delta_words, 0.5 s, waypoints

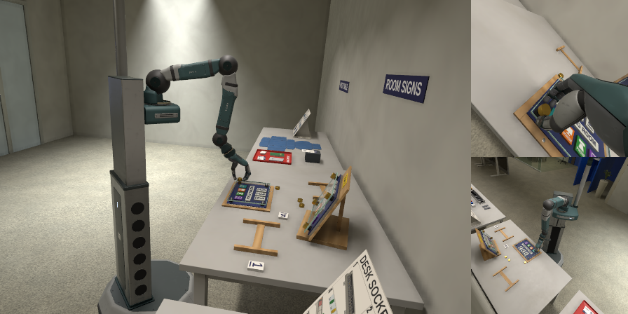R 52 559 1535, -1 100 0, 100 1 0, 32, tips 15 23 124, 24 70 126, 6 70 125. Base. Camera 606, 1 28 96, 100 -5 0

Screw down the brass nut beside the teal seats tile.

R right 18 near 20 cw 2 open 1t500500500i500500500m500500500 B500500500
